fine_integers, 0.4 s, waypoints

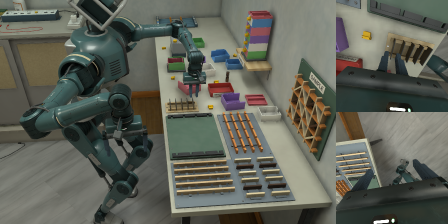R 343 -488 246, 0 0 -100, -90 -43 -1, 110. L 446 153 76, 0 -1 -100, -94 -33 0, 19. Base. Camera 684 -1199 960, -22 78 -59, 97 26 -1
34332,-48830,24618,-26497,16770,-32,11000,44571,15326,7604,25629,-18093,108,1927,0,0,0

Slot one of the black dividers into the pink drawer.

34334,-48829,24617,-26497,16771,-30,11000,44487,15232,3382,25526,-18269,-24,1927,10,-1,-3
